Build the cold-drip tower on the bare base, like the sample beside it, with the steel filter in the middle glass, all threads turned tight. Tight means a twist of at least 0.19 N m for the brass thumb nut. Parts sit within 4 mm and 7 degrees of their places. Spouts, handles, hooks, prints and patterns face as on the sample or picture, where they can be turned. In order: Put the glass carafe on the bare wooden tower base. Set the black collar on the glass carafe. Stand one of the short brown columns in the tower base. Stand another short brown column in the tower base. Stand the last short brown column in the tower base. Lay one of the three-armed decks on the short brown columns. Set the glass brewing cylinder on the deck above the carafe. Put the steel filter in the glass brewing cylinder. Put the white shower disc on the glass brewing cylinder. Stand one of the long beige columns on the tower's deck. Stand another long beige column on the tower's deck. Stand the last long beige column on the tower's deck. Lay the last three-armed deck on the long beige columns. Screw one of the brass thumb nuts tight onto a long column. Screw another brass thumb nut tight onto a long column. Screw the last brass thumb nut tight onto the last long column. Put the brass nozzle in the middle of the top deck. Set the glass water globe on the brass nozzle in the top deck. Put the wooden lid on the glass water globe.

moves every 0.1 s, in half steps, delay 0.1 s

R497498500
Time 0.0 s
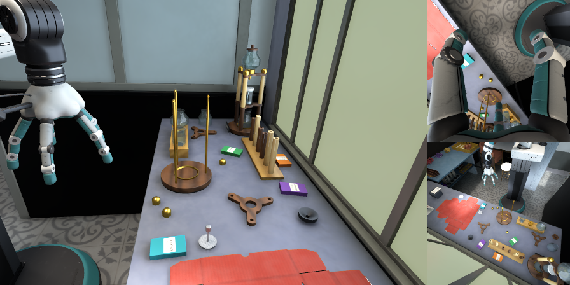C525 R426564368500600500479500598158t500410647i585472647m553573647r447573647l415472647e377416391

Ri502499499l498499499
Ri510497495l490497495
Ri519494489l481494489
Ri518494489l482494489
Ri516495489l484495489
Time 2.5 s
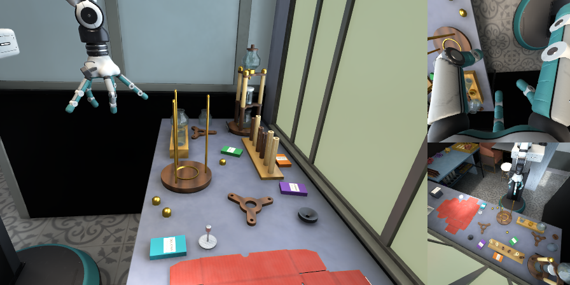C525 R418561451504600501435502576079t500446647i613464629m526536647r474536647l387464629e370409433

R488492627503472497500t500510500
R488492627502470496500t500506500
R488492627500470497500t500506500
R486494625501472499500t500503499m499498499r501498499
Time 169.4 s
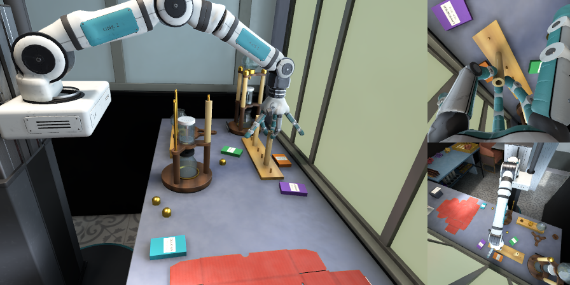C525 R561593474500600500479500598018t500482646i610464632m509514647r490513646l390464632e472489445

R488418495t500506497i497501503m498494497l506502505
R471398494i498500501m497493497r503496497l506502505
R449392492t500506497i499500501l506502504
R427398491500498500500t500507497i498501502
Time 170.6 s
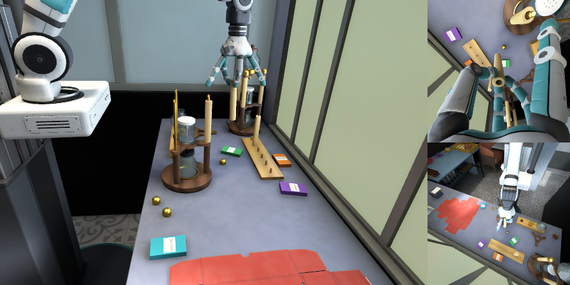C525 R515541469501600500476500597017t500482646i599468640m510513647r490513646l404469642e423440432

R393428486500498503500i498500501r504496498l505501502
R393428486501498501500t500508496i496501502l504501502
R393428486
R399432486500498503500i496501502m497491496r503495497l502501501
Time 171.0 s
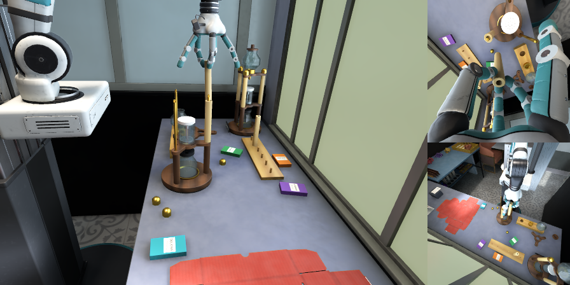C525 R492526466501600501474500597017t500483646i596469642m510514647r491513646l409470644e400435423

R407438487i496501502
R426450489
R445464493
R468486494i497501501
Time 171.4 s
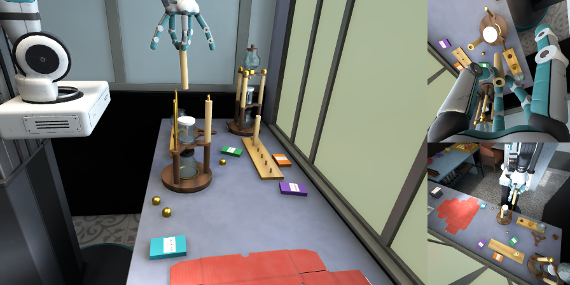C525 R474514464501600500474500596017t500483646i592470644m511513647r491513646l411471645e385435415

R486504496
R496508498
hold
hold
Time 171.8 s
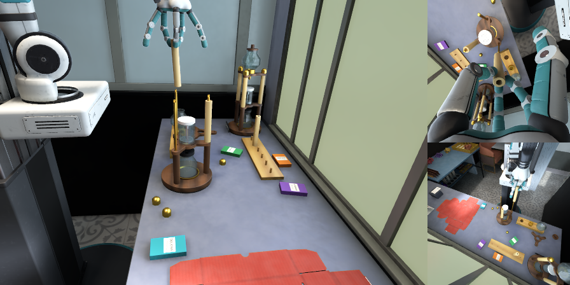C525 R471514464500600500474500596017t500482646i589471645m511513647r491513646l411471645e384435414

hold
R499500496499498501500
R500506494494498503500
R502508496494500503500
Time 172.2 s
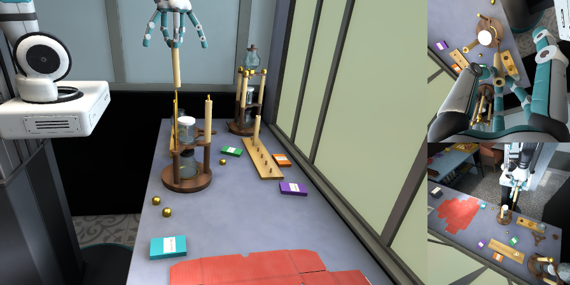C525 R471515464499600498473501596017t500482646i589471645m511513647r491513646l411471645e385435414

R500508497
R500508497
R499508496
R499508496
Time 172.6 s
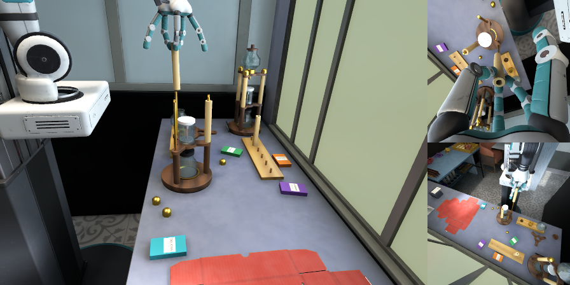C525 R471517464499600497473502596017t500483646i589471645m511513647r491513646l411471645e386435415

R500510497
R500498497
Rm495492495r502496498
R500500497
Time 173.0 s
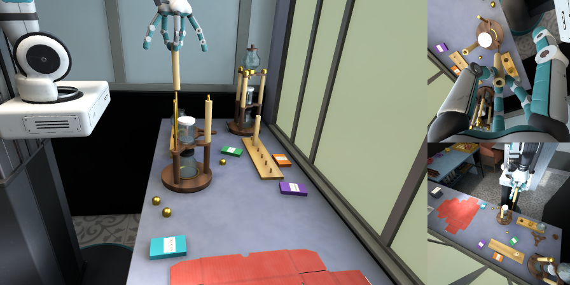C525 R471517464499600497473502596017t500483646i589471645m511513647r491513646l411471645e386435415

hold
hold
hold
R500490497
R500484497
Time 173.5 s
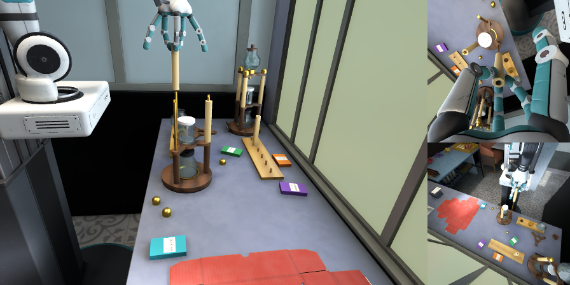C525 R471517464499600497473502596017t500483646i589471645m511513647r490513646l411471645e386435415

hold
hold
R499498499
hold
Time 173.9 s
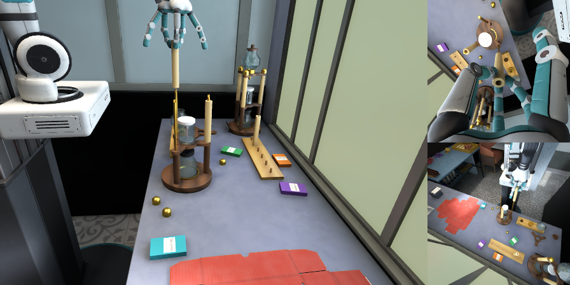C525 R471515464499600497473502596017t500483646i589471645m511513647r490513646l411471645e386435415

hold
R500502497m494493495
R500504497
R499506499
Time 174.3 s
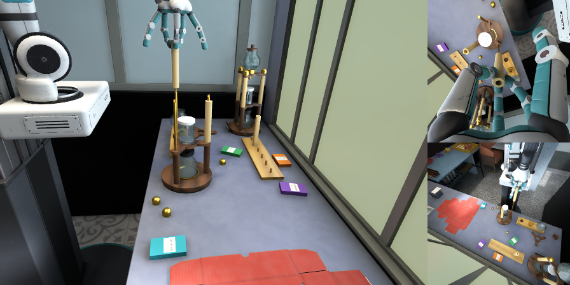C525 R471516464499600497473502596017t500483646i589471645m510513647r490513646l411471645e386435415

R499506499
R500508497
R500508497
R500506497
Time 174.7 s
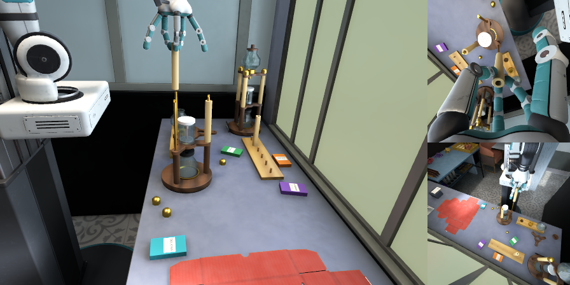C525 R471517464499600497473502596017t500483646i589471645m510513646r490513646l411471645e386435415

R500506497
hold
hold
hold
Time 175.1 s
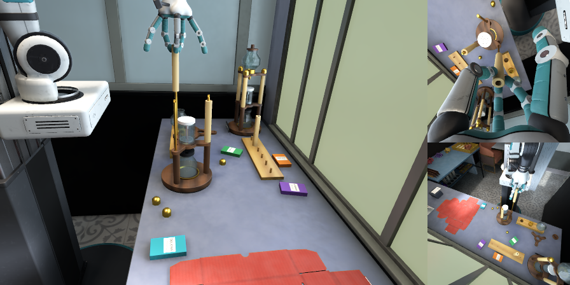C525 R471518464499600497473502596017t500483646i589471645m510513646r490513646l411471645e386435415

R497512497m496492495r504497498
R497526497
R500544497
R500560497
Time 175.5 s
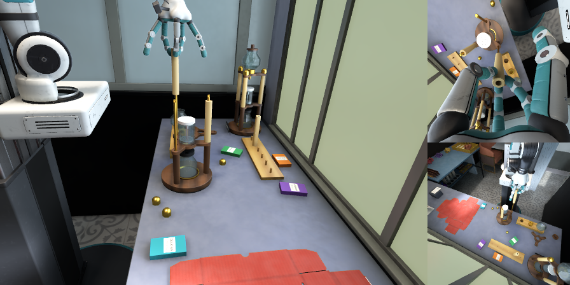C525 R471522464499600497473502596017t500483646i589471645m510513646r490513646l411471645e387435415

R500578497
R500590497
R500596497
R499594499
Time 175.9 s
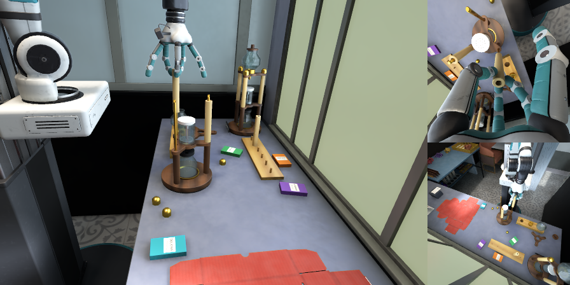C525 R471543464498600497473502596017t500483646i589471645m511513646r490513646l411471645e394434420

R499580499
R499564496
R499544496
R497528497
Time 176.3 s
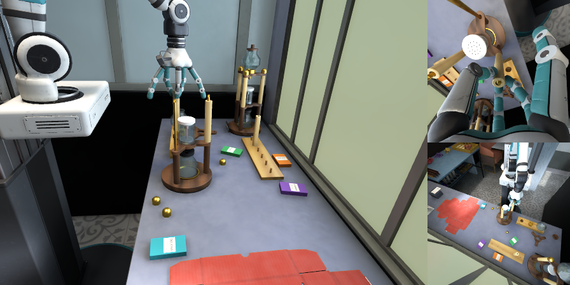C525 R471557464498600497473502596017t500483646i589471645m511513646r491513646l411471645e401435424

R499514499
hold
hold
hold
Rt500507497m496494497r502497499
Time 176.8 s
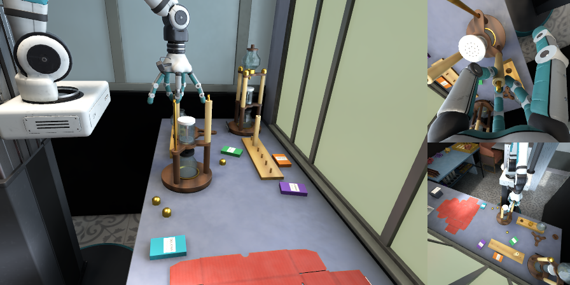C525 R471559464499600497473502596017t500483646i589471645m511513646r491513646l411471645e402435425

R500496497t500502499m499498499r501499500
R500494497t500499500m500501500r500501500
hold
R497496497m500500499r499501499
R497494497t500499500m501501500
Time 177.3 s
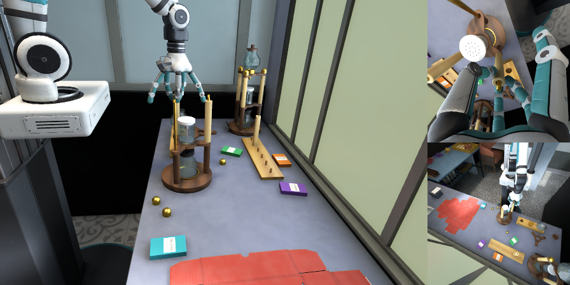C525 R471559464499600497473502596020t500481646i589471645m511514647r490514646l411471645e402435424

R499484499t500497500m502502500r498503500
R500472497t500495499m503503499r498503500
R500464497t500497500i507498497m502503500r497504501l493498497
R499464496i513496493m501503500l487496492
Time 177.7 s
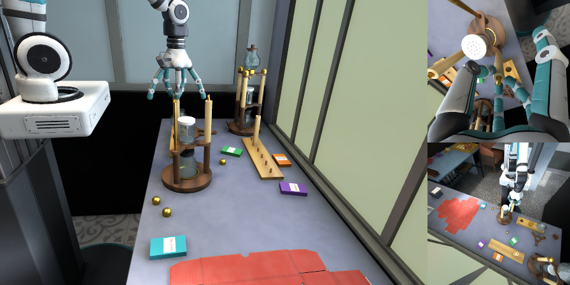C525 R471555464499600497473502596026t500478646i589471645m513516646r488516646l411471645e400435423

R497476497i513496492l484495490
Ri513496491l485495489
Ri512496491l489496492
Ri510497492l492497494
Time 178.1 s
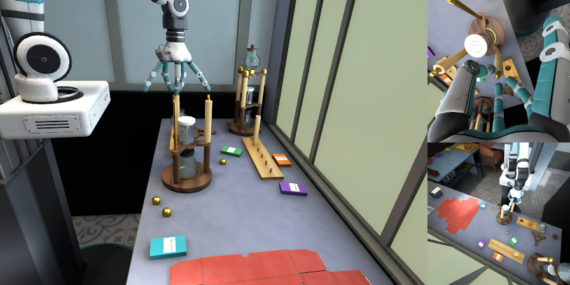C525 R471551464499600497473502596030t500477646i607465635m514519647r487519647l392465633e398434422

R500496497t500498500m501502500r499502500
R503484497r498502500l498499498
R507472496500502500500t500498500i502499498
R523468496500504500500i503499497r499501500l498499498
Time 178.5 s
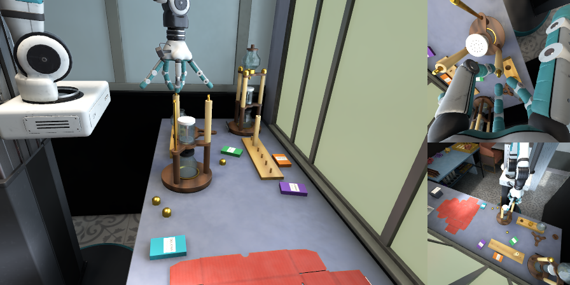C525 R472548464499600497474502596034t500475647i611464631m515520647r485520647l389464631e397434421

R543470494500504500500
R571482492501506499500l499500499
R592494492501508499500
R610500490500512500500
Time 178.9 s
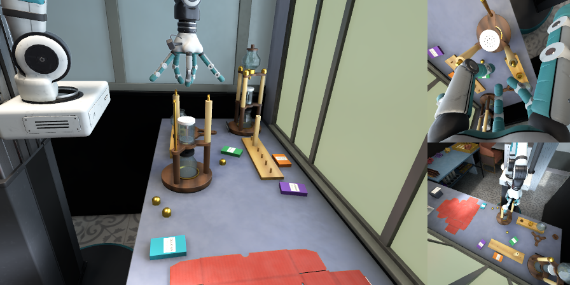C525 R486544463499600498478502598034t500475646i612464630m515520647r485520647l388464630e405435425

R620500489500514500500
R622498486501514499500l498499498
R621498488502516496500
R621498488500516497500
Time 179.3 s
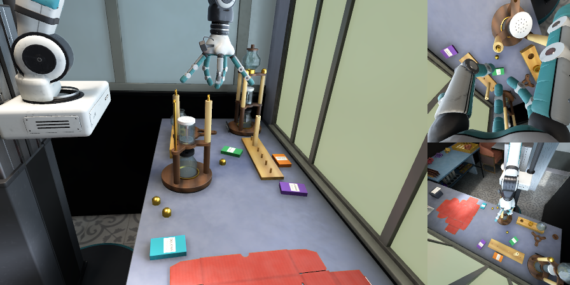C525 R512544461498600499489501599034t500475646i612464630m515520647r485521647l388463630e425441430

R620498489500516497500l499500499
R615498490500516497500
R608498489502516496500
R601502490503516497500
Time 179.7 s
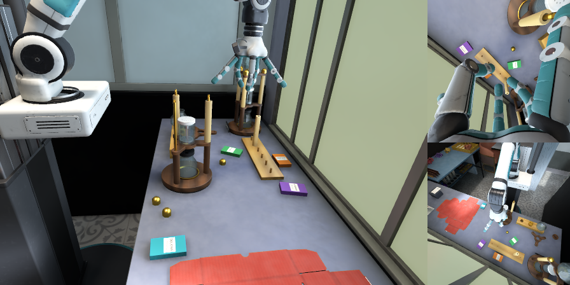C525 R534544460499600499499501600034t500475646i612464630m515520647r485521647l388464630e439448433

R594506491501514499500
R580516493500512497500
R568528492500510497500
R558544493501508499500
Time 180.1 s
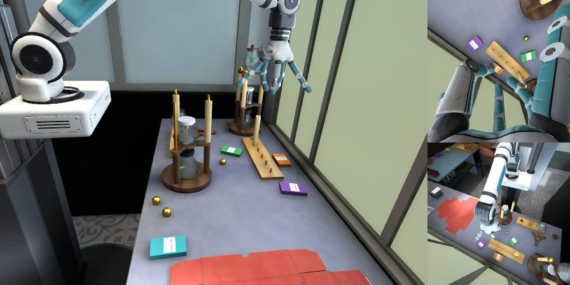C525 R555548458499600499510501600034t500475646i612464630m515520647r485521647l389464631e458464435

R550562495501510499500l498499498
R534586496500512497500
R519600497500510497500
R506596497501508499500l499500499
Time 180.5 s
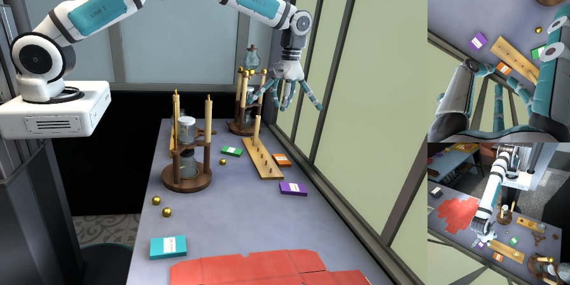C525 R563563457499600500517501599034t500475646i612464630m515520647r485521647l388463630e466474436

R500580497501506499500
R499558499501504499500
R499536499
R497518497500502500500
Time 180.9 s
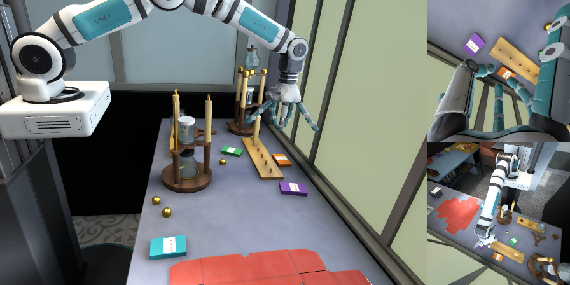C525 R564578457500600500520500598034t500475646i612464630m515520647r485521647l389464631e470481436

Rl498499498
hold
hold
Rl499500499
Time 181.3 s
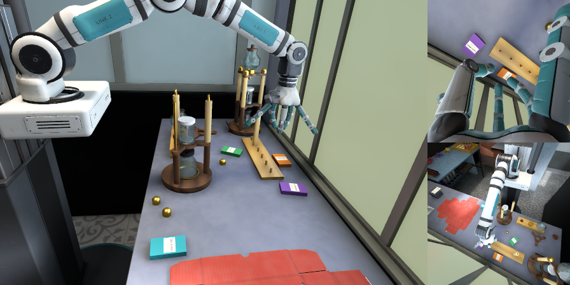C525 R564580457499600500521500598034t500475646i612464630m515520647r485521647l387463629e470482436

B500501500
B501507500
B502518500
B503532500
R497498506499500499500l498499498 B503544500
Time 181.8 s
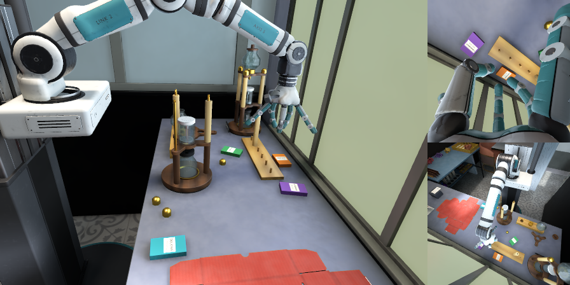C525 R564580460499600501521499598034t500475646i612464630m515520647r485521647l389464631e470482439

B504554500
B505560500
Rl499500499 B506563500
B506563500
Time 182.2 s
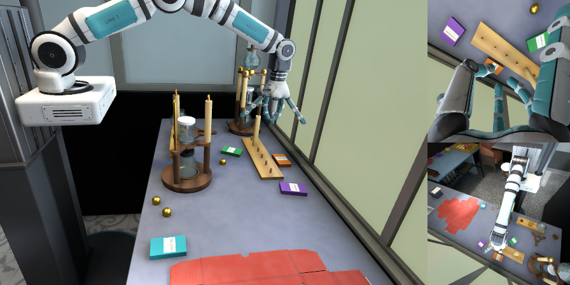C525 R560580485500600500521500598034t500475646i612464630m515520647r485521647l387463629e466481468

B505560500
B504554500
B504546500
B503535500
